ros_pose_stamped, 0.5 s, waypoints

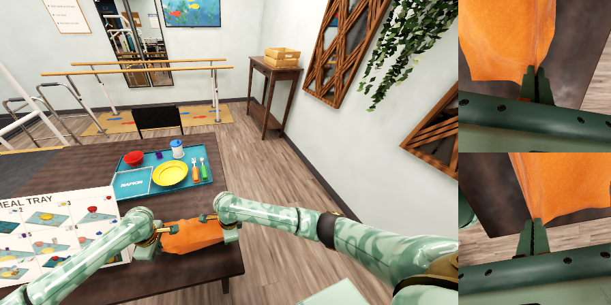R 367 -102 51, -1 -1 -100, 99 -12 -1, 2. L 404 156 41, 1 0 -100, -94 33 0, 3. Base. Head -18 40. Camera 134 -26 677, 73 -24 -64, -31 -95 0
right_pose: {position: {x: 0.3671, y: -0.1020, z: 0.0508}, orientation: {x: 0.747, y: 0.664, z: -0.006, w: 0.002}}
right_gripper: {position: 0.0019}
left_pose: {position: {x: 0.4044, y: 0.1564, z: 0.0409}, orientation: {x: -0.579, y: 0.815, z: -0.001, w: 0.002}}
left_gripper: {position: 0.0029}
base: {forward: 0.0000, left: 0.0000, turn_left: 0.000}
head: {pan: -0.318, tilt: 0.698}

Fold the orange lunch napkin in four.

right_pose: {position: {x: 0.4190, y: -0.1056, z: 0.1131}, orientation: {x: 0.750, y: 0.661, z: 0.008, w: 0.016}}
right_gripper: {position: 0.0000}
left_pose: {position: {x: 0.4532, y: 0.1501, z: 0.1141}, orientation: {x: -0.574, y: 0.818, z: -0.016, w: 0.018}}
left_gripper: {position: 0.0000}
base: {forward: -0.0001, left: 0.0000, turn_left: 0.000}
